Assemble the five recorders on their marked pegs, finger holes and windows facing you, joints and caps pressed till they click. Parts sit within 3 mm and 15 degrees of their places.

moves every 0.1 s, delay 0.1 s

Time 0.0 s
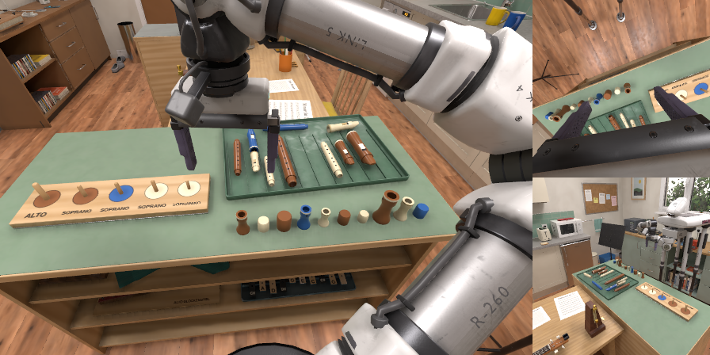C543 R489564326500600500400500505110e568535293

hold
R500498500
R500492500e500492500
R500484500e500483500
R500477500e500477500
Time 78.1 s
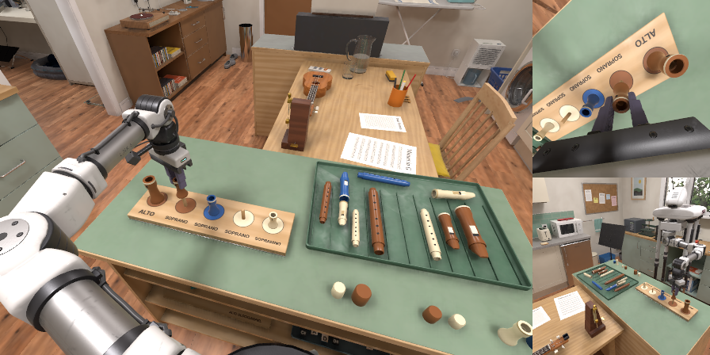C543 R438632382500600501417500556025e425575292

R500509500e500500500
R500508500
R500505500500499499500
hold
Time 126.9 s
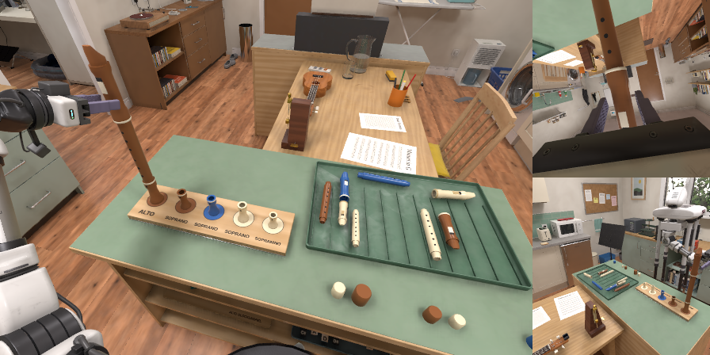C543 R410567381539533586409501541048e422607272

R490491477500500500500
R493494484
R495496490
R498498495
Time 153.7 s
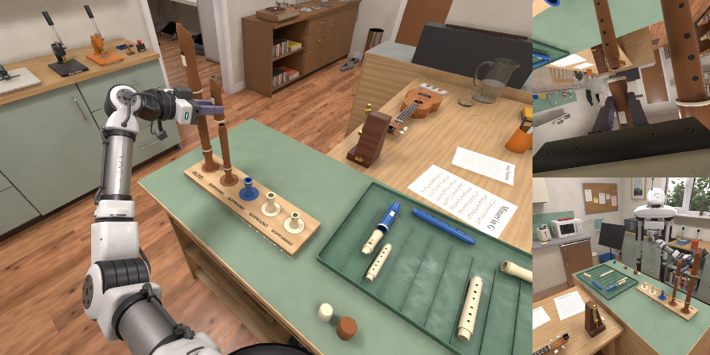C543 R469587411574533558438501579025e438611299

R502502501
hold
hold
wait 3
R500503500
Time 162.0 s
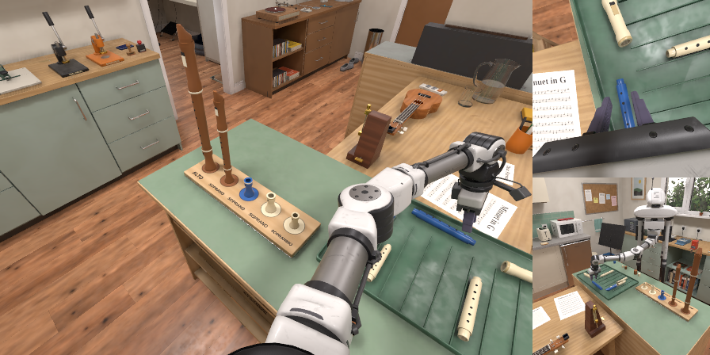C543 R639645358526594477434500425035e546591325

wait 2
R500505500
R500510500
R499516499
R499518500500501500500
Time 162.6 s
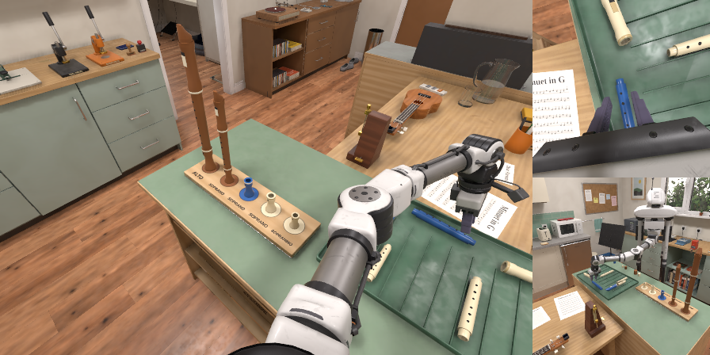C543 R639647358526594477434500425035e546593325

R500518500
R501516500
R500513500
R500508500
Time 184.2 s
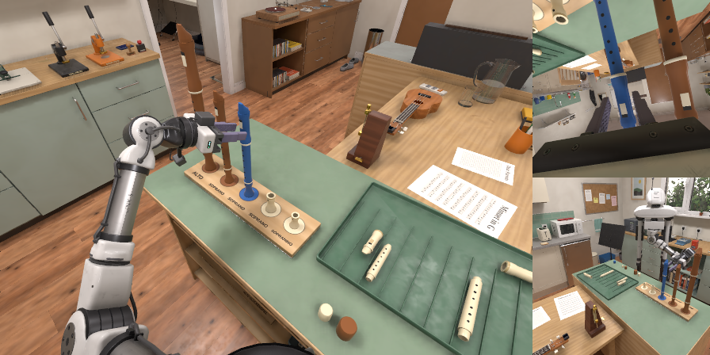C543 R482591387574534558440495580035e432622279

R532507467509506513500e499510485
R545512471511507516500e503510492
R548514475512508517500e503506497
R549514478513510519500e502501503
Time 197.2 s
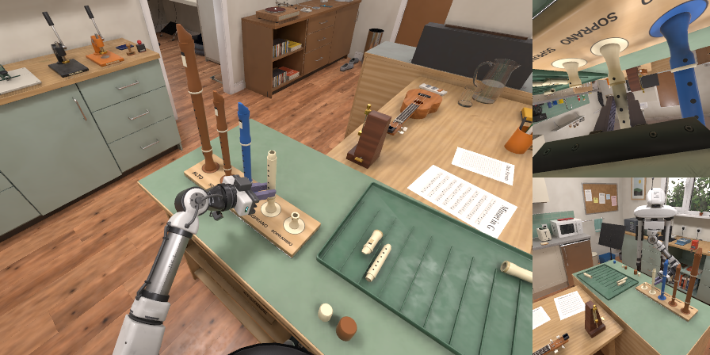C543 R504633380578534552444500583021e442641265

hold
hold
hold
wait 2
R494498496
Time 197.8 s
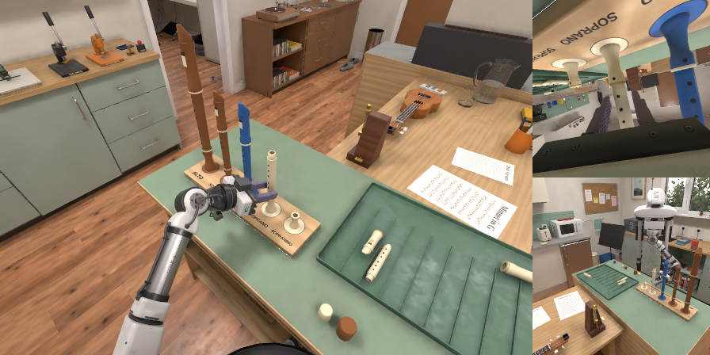C543 R504633380578534552444500583037e442641265

R487495491
R479491486
R474488482
R470486477
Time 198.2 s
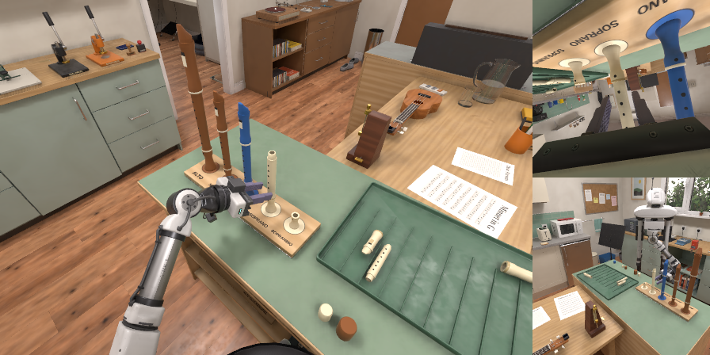C543 R496629374578534553444500583037e441641259

R467484474e490495477
R467483471e490494475
R469484471e493495476
R476487474
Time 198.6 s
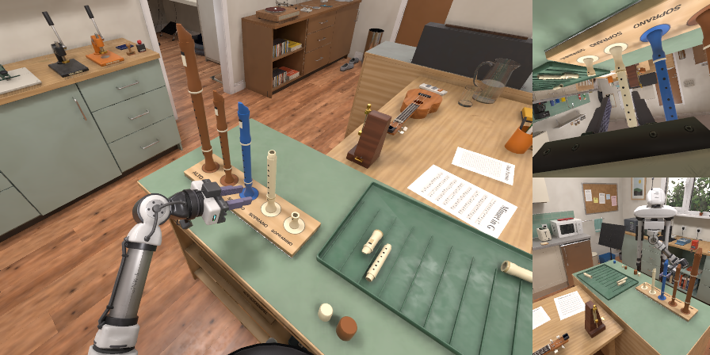C543 R484623364578534553444500583037e437639249

R481490479
R487493486
R492496492
R497498496
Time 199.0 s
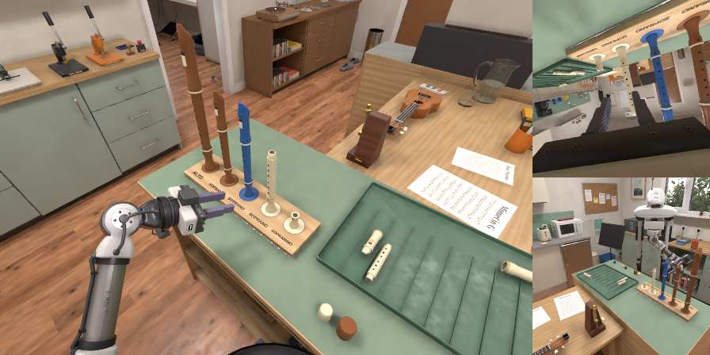C543 R477619356578533553444500583037e437639244

hold
hold
hold
B500500497
B499501489
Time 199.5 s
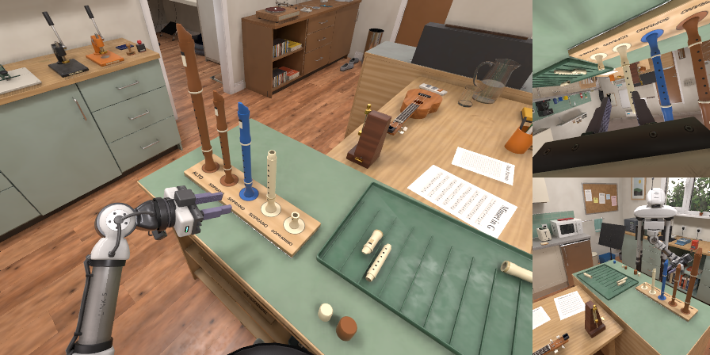C543 R476618355578534552444500583037e437639244

B497501477
R500500500 B495502465
B494502454
B492503445
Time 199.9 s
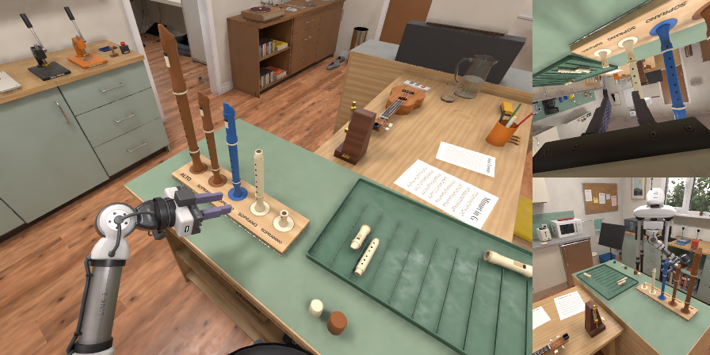C543 R476618355578534552444500583037e438639245

B491503437
B491504430
B491504426
B490504424
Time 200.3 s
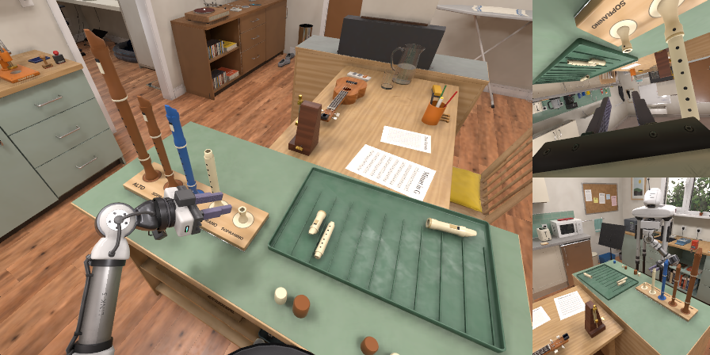C543 R476618355578534552444500583037e438639245

B490504424
B490504425
B491503429
B492503435
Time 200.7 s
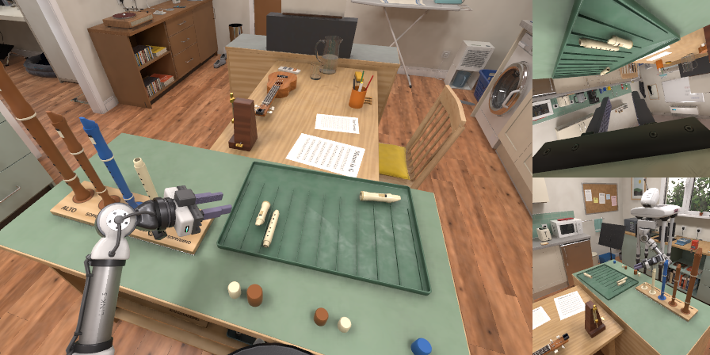C543 R476618355578534552444500583037e438639245

B493503443
B493502452
B495502462
B497501474
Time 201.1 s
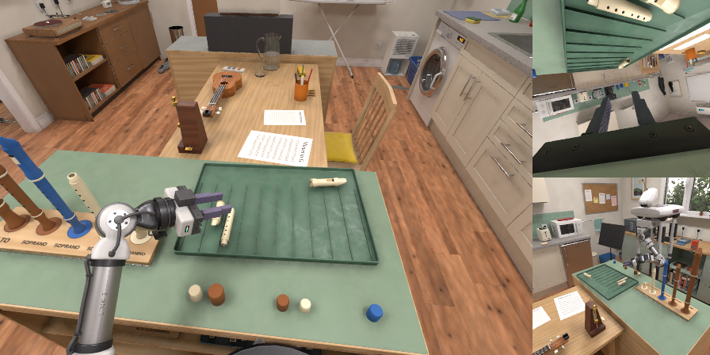C543 R476618355578534552444500583037e437639244

B498501486
hold
hold
hold
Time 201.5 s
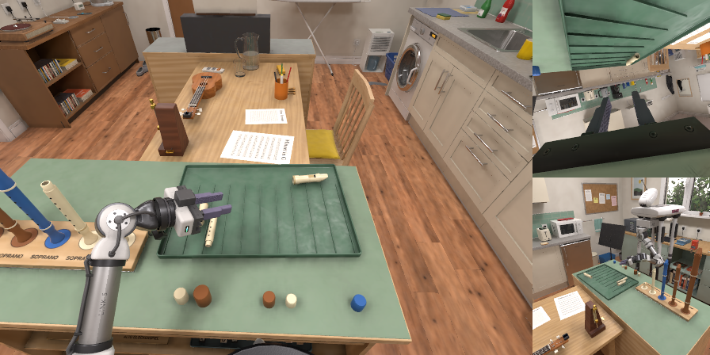C543 R476618355578534552444500583037e437639244

hold
hold
hold
R506501506
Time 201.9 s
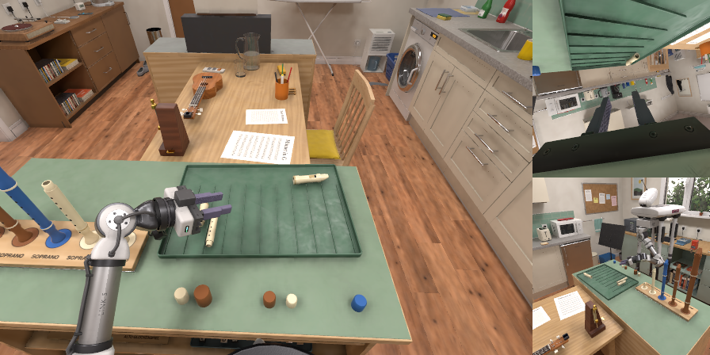C543 R476618355578534552444500583037e437639244

R514502513
R522504521499500503500
R527506526499500507500
R529507528498500512500e485479531
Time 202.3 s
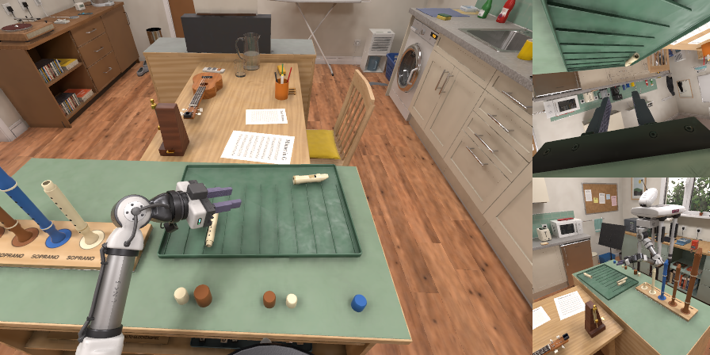C543 R485620363577538552445498583037e436637252

R529508528497500516500e482470536
R526508526496500518500e483466539
R523507523496501518500e487465541
R520507521496501518500
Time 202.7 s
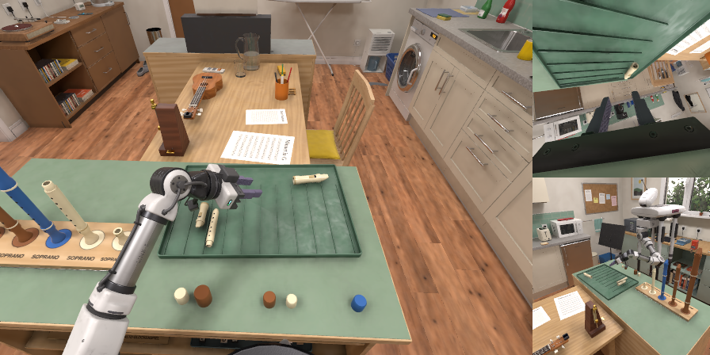C543 R496623375566558548447490584037e429624268

R518507520495501518500
R518506519495501518500
R517506518495502518500
R516506517495503518500
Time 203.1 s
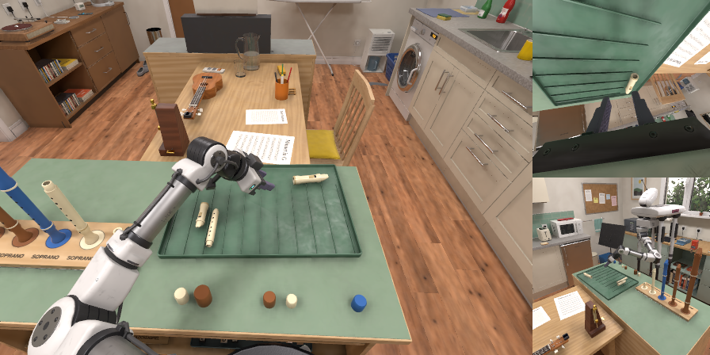C543 R504626383549577541453483587037e428609287

R516505517494503517500
R516505516494503517500e518464542
R515505516494503517500
R515504516494503517500
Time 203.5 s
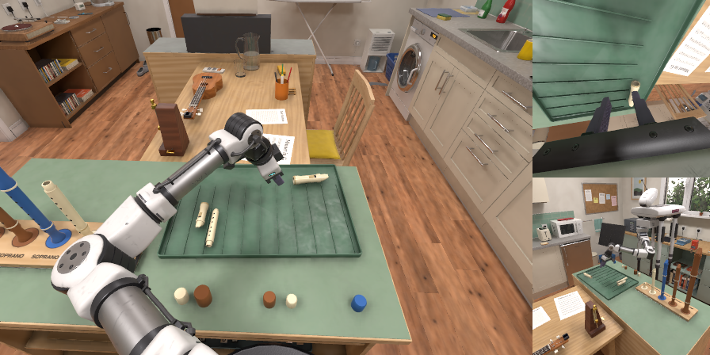C543 R510629390529590531462481591037e436594305

R516504517493503517500
R516504517492503517500
R516504517492504516500
R517505517492504516500
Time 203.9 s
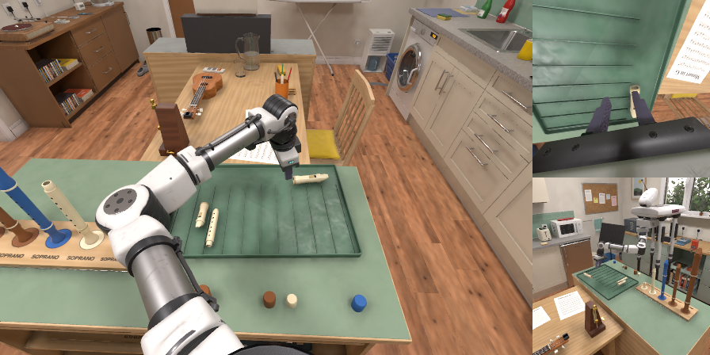C543 R517630397507598519471484594037e452584321

R517505518492504516500
R518506519492504516500
R519507520491504516500
R522510521491503515500
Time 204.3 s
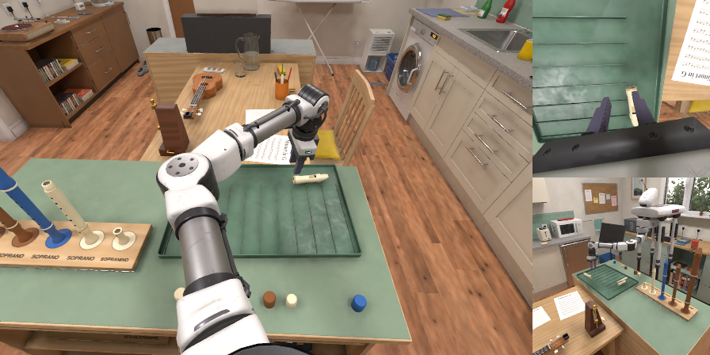C543 R525633405485599506480491598037e476578333

R522513522491503514500
R518518518493503512500
R513522512495503509500
R506520506
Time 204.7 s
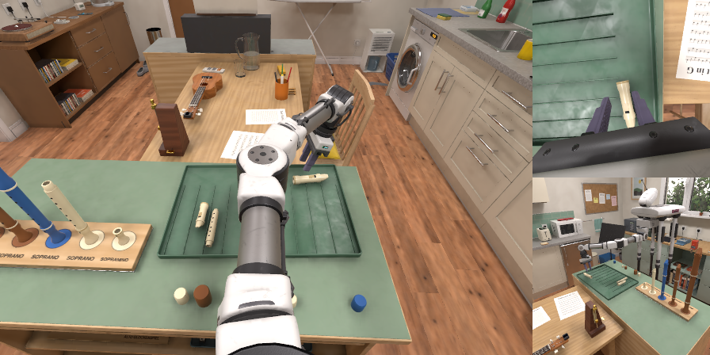C543 R533640413469595495485500599037e506580337

R501515503500500502500
R499508501
R501504500
hold
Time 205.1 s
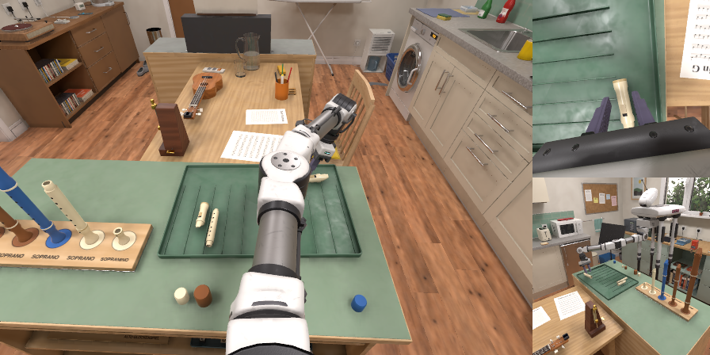C543 R533644413467594495485500599037e509582337

hold
hold
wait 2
R500505500
R500510500
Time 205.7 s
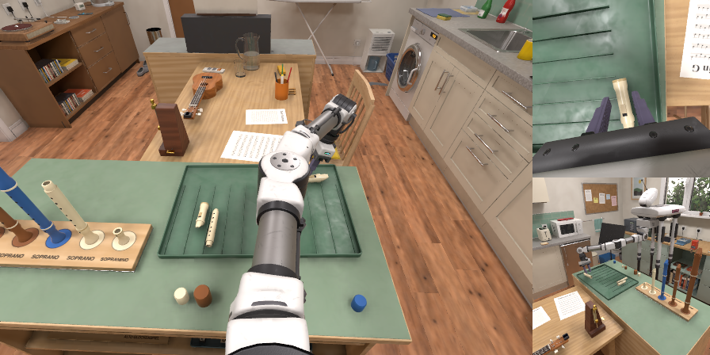C543 R533645413467594495485500599037e509583337

R500516500
R500518500
R500518500
R500516500
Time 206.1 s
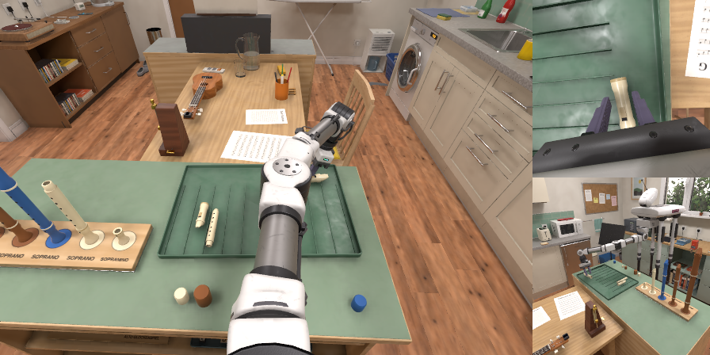C543 R533652413467594495485500599037e511587337

R500513500
R500508500
R500504500
hold
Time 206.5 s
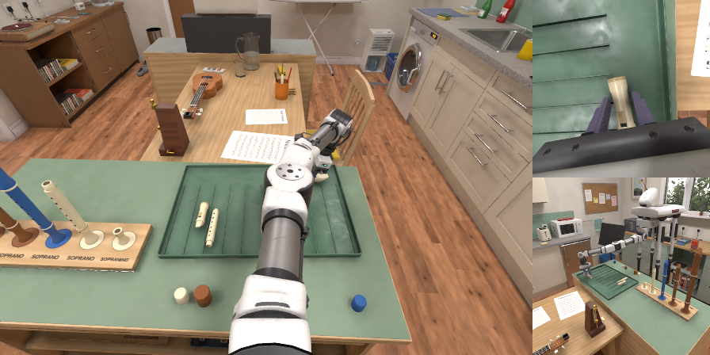C543 R533656413467594495485500599037e512589336

hold
R500500500500500500463
hold
hold
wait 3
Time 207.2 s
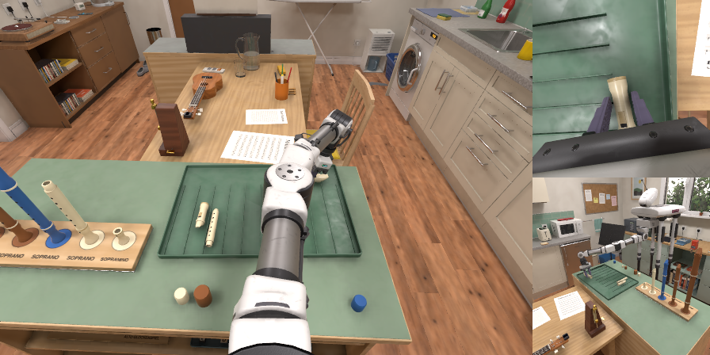C543 R533656413467594495485500599025e512589336

hold
hold
R500492500
R500483500e497488503
R500472500
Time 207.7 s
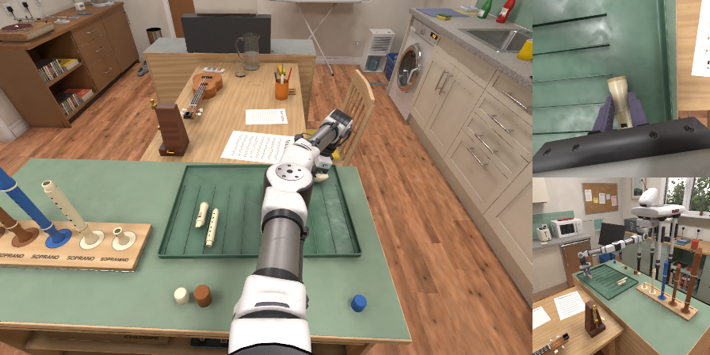C543 R533654413467594495485500599025e511586336

R500466500
R500467500
R500472500
R500480500
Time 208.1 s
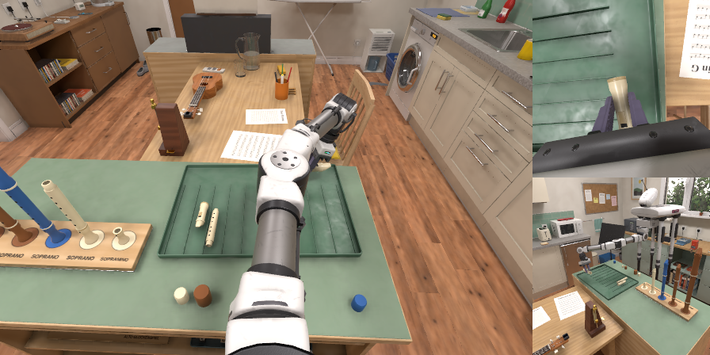C543 R533641413467594496485500599025e509580337

R500487500
R500494500
R500498500
hold
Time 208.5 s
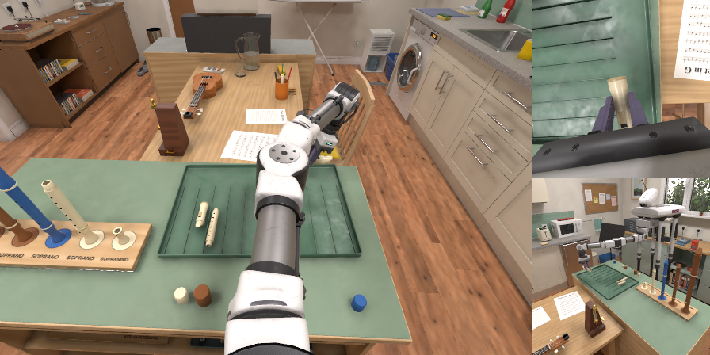C543 R533636413467594495485500599025e509578337

hold
B500501500
B498503498
B495506495
B493510492
B490514490
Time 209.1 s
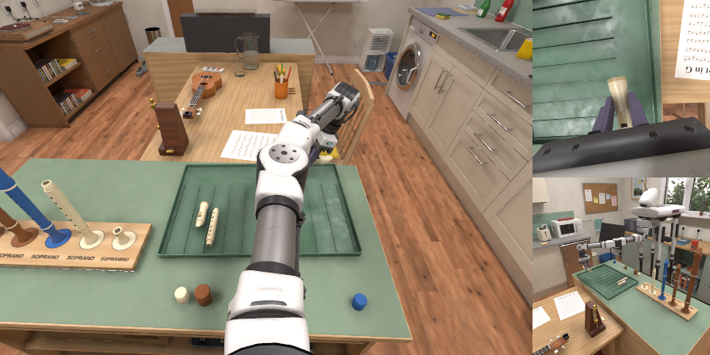C543 R533636413467594495485500599025e508578337

B488517488
B486520485
B484524483
B482527481
